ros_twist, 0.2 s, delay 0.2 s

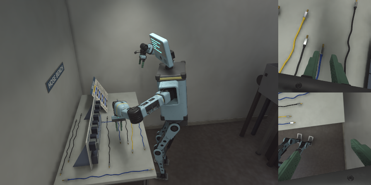R 356 -364 429, 14 7 -99, 44 -90 0, 110. L 378 404 119, -20 46 -86, 92 39 0, 25. Base. Camera -14 1429 1085, 19 -85 -49, -98 -22 1

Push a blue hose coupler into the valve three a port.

right_twist: {linear: {x: 0.000, y: 0.000, z: 0.000}, angular: {x: 0.00, y: 0.00, z: 0.00}}
right_gripper: {position: 0.110}
left_twist: {linear: {x: -0.001, y: -0.001, z: -0.120}, angular: {x: 0.00, y: 0.00, z: 0.00}}
left_gripper: {position: 0.025}
cmd_vel: {linear: {x: 0.000, y: 0.000}, angular: {z: 0.00}}
